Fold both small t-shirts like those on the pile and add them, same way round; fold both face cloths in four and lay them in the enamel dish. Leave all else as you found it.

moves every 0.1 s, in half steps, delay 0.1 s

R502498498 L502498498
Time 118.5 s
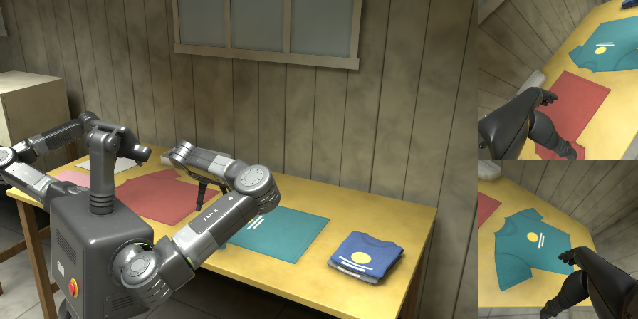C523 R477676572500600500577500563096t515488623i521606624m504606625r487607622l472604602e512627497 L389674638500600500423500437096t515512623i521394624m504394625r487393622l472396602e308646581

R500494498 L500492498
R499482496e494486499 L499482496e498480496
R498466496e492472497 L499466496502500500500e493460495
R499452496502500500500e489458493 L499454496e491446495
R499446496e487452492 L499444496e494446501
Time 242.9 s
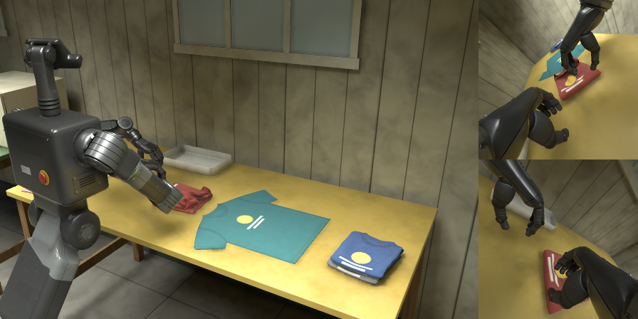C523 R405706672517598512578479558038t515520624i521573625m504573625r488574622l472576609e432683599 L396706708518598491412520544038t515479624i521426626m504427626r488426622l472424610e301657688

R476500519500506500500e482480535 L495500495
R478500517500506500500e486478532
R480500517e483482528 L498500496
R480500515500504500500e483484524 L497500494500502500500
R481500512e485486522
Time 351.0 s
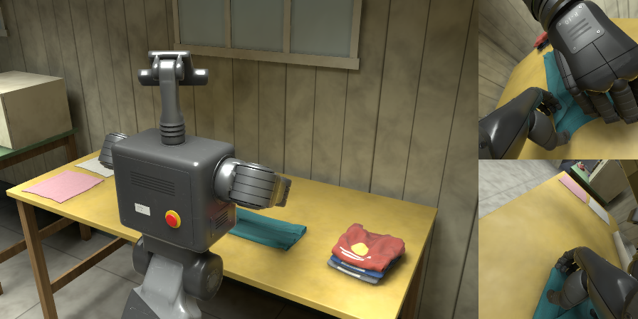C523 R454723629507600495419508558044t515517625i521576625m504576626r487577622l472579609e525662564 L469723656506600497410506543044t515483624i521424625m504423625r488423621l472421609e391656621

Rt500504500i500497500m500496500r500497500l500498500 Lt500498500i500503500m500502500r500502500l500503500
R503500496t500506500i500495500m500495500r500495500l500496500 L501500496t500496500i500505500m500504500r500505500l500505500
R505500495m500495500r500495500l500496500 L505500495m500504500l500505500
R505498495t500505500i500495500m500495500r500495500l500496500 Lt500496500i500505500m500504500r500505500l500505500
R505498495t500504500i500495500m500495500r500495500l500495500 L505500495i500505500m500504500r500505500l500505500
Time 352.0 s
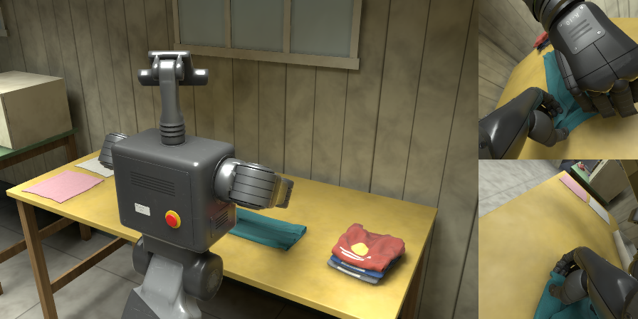C523 R455723628507600496419508558019t515529625i521563625m504563626r487563622l472567609e528662563 L471723655506600497410507543026t515476625i521436626m504434625r488435621l472435609e392657621

R505498495t500506500i500495500m500494500r500495500l501494500 L503500496t500493500i500506500m500505500r500504500l500505500
R505498495t500506500i500494500m500494500r500495500l500494500 L503500496i500507500m500505500r500505500l500505500
R505498495t500507499i500494499m500493499r500495500l500494500 L503500496t500494500i500507500m500506500r500505500l500505500
R505500493t500508499i500494500m500493499r500495500l500494500 L503502496t500493499i500508499r500505500l500506500
R505500493t500508499i500494500m500493499r500494500l500494500 L504502498t500493500i500508499m500506500r500505500l501506500
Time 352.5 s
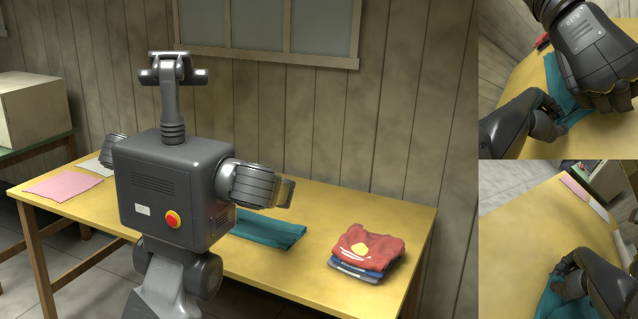C523 R457723627507600496419508558007t515535625i521557626m504556626r487556622l472557610e529662563 L472723654506600497410507544010t515468625i521444626m504441626r488442621l472443609e393657621

R503500494t500505500i500494500m500493499r500494500l500494500 L503502496t500493500i500508499m500506500r500505500l501506500
R505500495t500502499i500492498m500492498r500494500l500494500 L503502496t500493499i500507498m500506499r500505500l500506500
R505500495t501506498i499494498m500496498r500495499 L503502496t500496499m500507499r500505500e501494504
R505500493t503523492i498488495m501493496 L505502495i500502499m501507499r500505500
R505500495t505539483i498481492m501490494 Lr500505500
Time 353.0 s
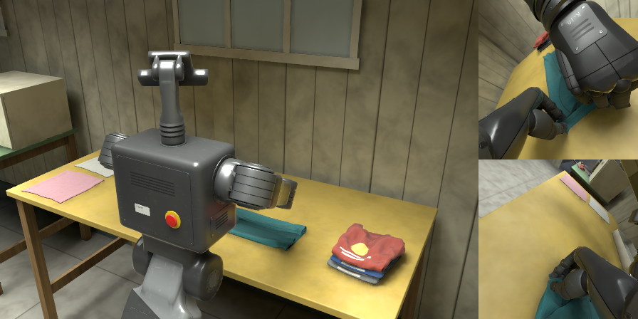C523 R457723627507600496419508558002t514535625i521553626m504552626r487549622l472550610e530663562 L473723654506600497410506543004t515469626i521452625m504448626r488450622l472451609e393656622

Rt507547473i497475487m501487492 Lt501485496i499505498m501503498r500503500
Rt507545474 Lt502469488i498513494m500506496
Ri499473487m502486493 Lt505456478i497521489m501510494
Lt506452473i496523487m501512493
Rt507544474 Lt506453474
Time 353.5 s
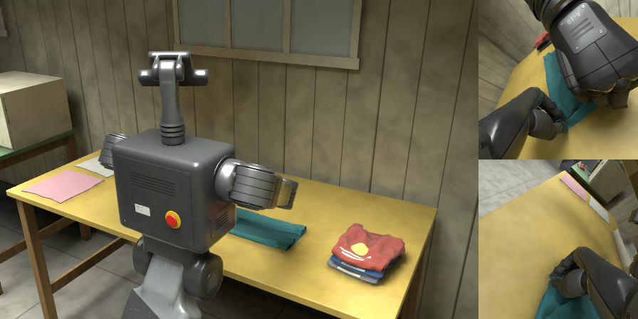C523 R458723626507600496419508558000t514540625i522553627m501551625r487548622l472549610e531663562 L473723654506600497410506543000t515465625i522451625m505450625r488453622l472451609e393656622

Ri497472486
Rm504487493
Rt507544474
Lm500511494
L500502498
R501492496 L500494498
R501478496500500502500 L502480498502500502500
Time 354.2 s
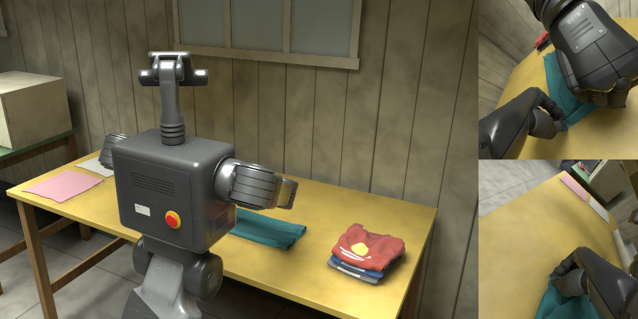C523 R458723626507600496419508558000t514540625i521553627m501551626r487548621l472549610e531663562 L473723654506600497410506543000t516464625i522450626m507450625r488453622l472451609e393656622

R503466496 L503466496502498502500
R505462493502500504500e519482504 L505460493502498504500
R509460493 L509458493
R513460490502500502500 L513460492502498502500
R513460490500500502500 L515462490502498502500
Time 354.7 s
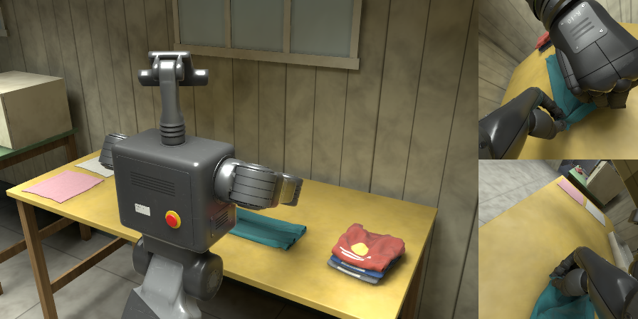C523 R459715626505600497419506558000t514541625i521554627m501551626r487548621l472549610e536659562 L475715653504600498410504543000t516464625i522450626m507450625r488453622l472451609e391652623

R515462488502500504500 L517462490501498504500
R518464486m504486493 L517462488501498504500
R520464485 L521462487
R522464485500500502500 L524464483502498502500
R524466483501500504500 L526466483
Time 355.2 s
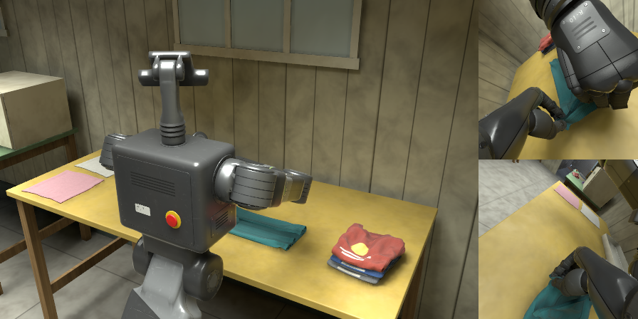C523 R464706623503600498419503558000t514540625i521553627m502551626r487548621l472549610e543656561 L479706650501600499409501541000t516464625i522450626m507450625r488453622l472451609e392648625

R528466482 L528466482501498504500
R530468482502500502500 L528466482501498504500
R530470480502500502500 L532468480
R531472478502500504500 L531472478502498502500e519482510
R533472478 L533472478502498502500
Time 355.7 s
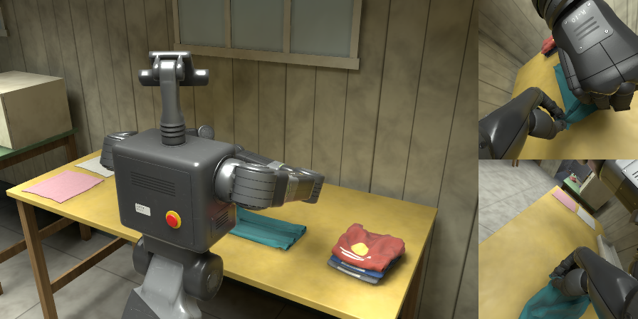C523 R471698619500600500419500558000t514541625i521553627m502551626r487548621l472549610e552654556 L486699646499600500408499540000t516464625i522450626m507450625r488453622l472451609e396645627

R535472477 L535472477502498504500
R535476477500500502500 L537476477
R537478475502500504500 L537478477500498502500
R532484480 L530482480500498502500
R517490488 L517490488
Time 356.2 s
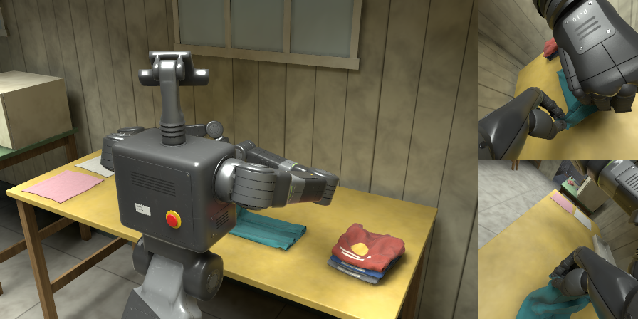C523 R480692614498600502419497559000t514541625i521554627m502551626r487548621l472549610e561653550 L495693641497600501407496538000t516464625i522450626m507450625r488453622l472451609e403642629

hold
hold
hold
hold
hold
